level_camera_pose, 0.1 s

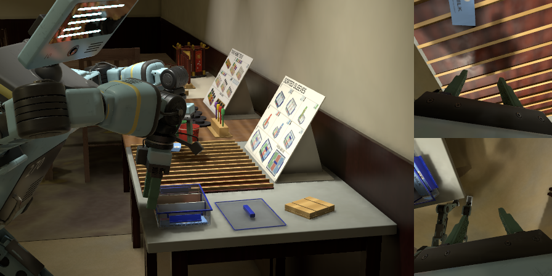R -130 489 1383, -18 98 -5, 19 -1 -98, 68. L -96 536 2092, 5 100 3, 95 -4 -32, 68. Base. Camera 625, 0 25 97, 100 0 0
R467622596482598495519499402068 L476634773505600503595496468068 B500500500

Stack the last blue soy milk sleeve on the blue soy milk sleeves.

L474634789503600503598497481068
